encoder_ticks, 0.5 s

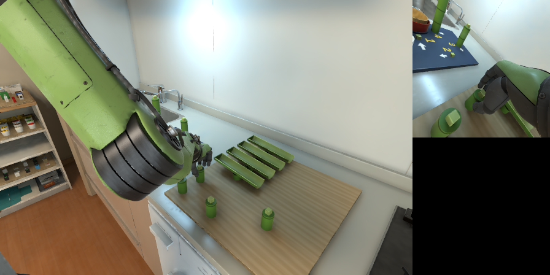R joints -30 39 97 -22 46, 355 -397 68, 20 -5 -98, 95 -21 21, 36, tips 15 21 124, 21 71 126, 4 71 126, -12 71 122. Torso joints 924. Base. Camera -266 -493 532, 87 9 -48, 9 -100 -3
1710,2488,3147,1798,2572,36,15,21,124,21,71,126,4,71,126,-12,71,122,924,0,0,2048

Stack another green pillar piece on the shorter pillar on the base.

1722,2471,3121,1811,2557,13,15,28,123,21,64,126,4,63,126,-12,60,122,924,0,0,2048
